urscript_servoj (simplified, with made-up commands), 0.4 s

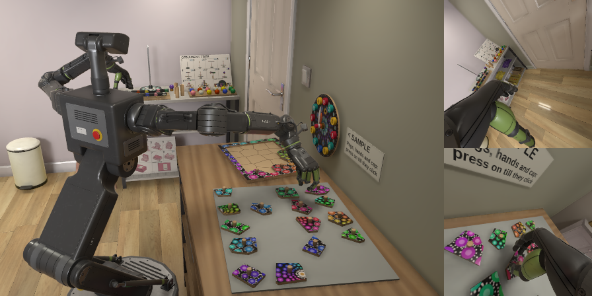R joints 49 112 -68 87 67 -74 93, 201 -761 80, 0 0 -100, -29 -96 0, 25, tips 15 27 125, 24 67 125, 6 67 126, -10 41 66, -21 39 60. L joints 88 67 -53 125 79 -99 53, 412 269 235, 0 0 -100, -100 0 0, 96, tips 15 12 123, 21 -106 124, 4 -106 125, -13 -107 122, -28 -104 102. Torso joints 365. Base. Camera -999 -1102 748, 80 45 -40, 49 -87 0
right: servoj([0.8543, 1.9604, -1.1797, 1.5162, 1.1741, -1.2842, 1.6295])
right: rq_move(189)
right: set_thumb([0.015, 0.027, 0.125])
right: set_index([0.024, 0.067, 0.125])
right: set_middle([0.006, 0.067, 0.126])
right: set_ring([-0.010, 0.041, 0.066])
right: set_little([-0.021, 0.039, 0.060])
left: servoj([1.5430, 1.1621, -0.9183, 2.1840, 1.3778, -1.7307, 0.9224])
left: rq_move(0)
left: set_thumb([0.015, 0.012, 0.123])
left: set_index([0.021, -0.106, 0.124])
left: set_middle([0.004, -0.106, 0.125])
left: set_ring([-0.013, -0.107, 0.122])
left: set_little([-0.028, -0.104, 0.102])
set_torso([0.365])
set_base([0.000, 0.000, 0.0000])

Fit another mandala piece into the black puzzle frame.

right: servoj([0.8487, 2.0025, -1.2358, 1.5196, 1.2183, -1.3512, 1.7923])
right: rq_move(188)
right: set_middle([0.006, 0.068, 0.126])
set_base([0.000, 0.000, 0.0001])
